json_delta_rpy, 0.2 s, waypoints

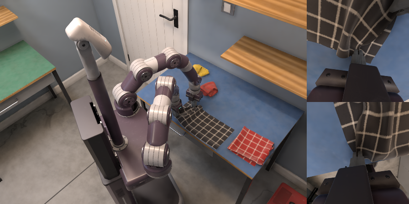R 341 184 774, 5 -1 -100, 27 -96 2, 4. L 481 195 774, -2 -5 -100, -48 87 -3, 2. Base. Camera -91 -702 2066, 21 62 -76, 91 -42 -9

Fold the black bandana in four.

{"right": {"position": {"x": -0.2, "y": -3.0, "z": -3.8}, "rotation": {"roll": -0.5, "pitch": 0.1, "yaw": 0.0}, "grip": 0.07}, "left": {"position": {"x": 0.7, "y": -1.2, "z": -2.9}, "rotation": {"roll": -0.1, "pitch": 0.0, "yaw": 0.0}, "grip": 0.03}, "base": {"forward": 0.1, "left": -0.1, "turn_left": 0.0}}
